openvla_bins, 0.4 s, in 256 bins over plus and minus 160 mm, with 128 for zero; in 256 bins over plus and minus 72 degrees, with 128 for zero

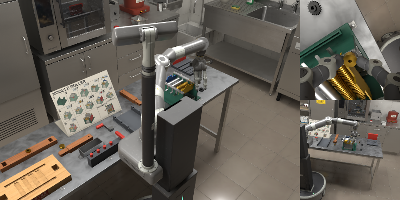R 334 -141 2044, 0 81 59, 17 58 -79, 22, tips 0 -24 175, 30 94 176, 0 21 177, -30 101 174. Base. Camera 2115, 1 -81 -59

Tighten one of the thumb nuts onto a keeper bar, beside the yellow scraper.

128 128 128 129 84 96 46 128 126 128 128 128 128 128 132 128 128 128 128 128 128 128
